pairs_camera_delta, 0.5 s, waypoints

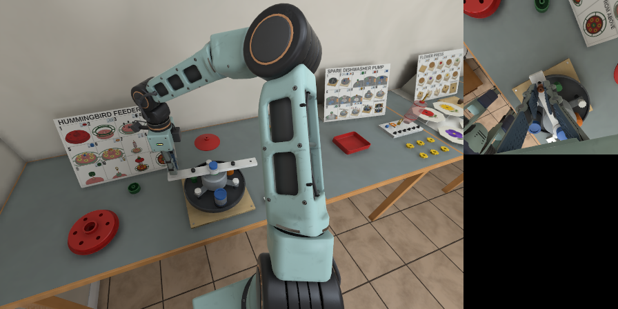R -206 46 702, 0 71 70, -8 -70 71, 14. Base. Camera 727, 0 -70 -71

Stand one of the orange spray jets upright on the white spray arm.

position x=-1 y=+9 z=+8 rotation rx=+0.1 ry=-0.1 rz=+0.0 grip=-14 | base forward=+0 left=+0 turn_left=+0.0
